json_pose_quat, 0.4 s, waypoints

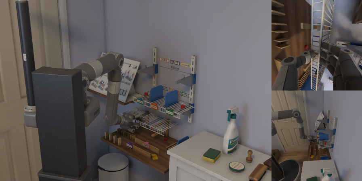R 697 -160 126, 79 -46 -40, 34 -20 92, 15, tips 0 -19 172, 30 21 176, 0 20 176, -30 21 177. Base. Camera -1366 -697 1131, 91 25 -34, 26 -97 0
{"arm": {"position": [0.697, -0.160, 0.126], "rotation": [0.476, 0.725, 0.417, 0.273], "gripper": 0.015, "thumb": [0.000, -0.019, 0.172], "index": [0.030, 0.021, 0.176], "middle": [0.000, 0.020, 0.176], "ring": [-0.030, 0.021, 0.177]}, "base": [0.000, 0.000, 0.000]}

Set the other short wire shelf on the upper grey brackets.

{"arm": {"position": [0.664, -0.162, 0.171], "rotation": [0.436, 0.749, 0.434, 0.245], "gripper": 0.000, "thumb": [0.000, 0.011, 0.155], "index": [0.030, 0.002, 0.169], "middle": [0.000, 0.001, 0.169], "ring": [-0.030, 0.001, 0.169]}}
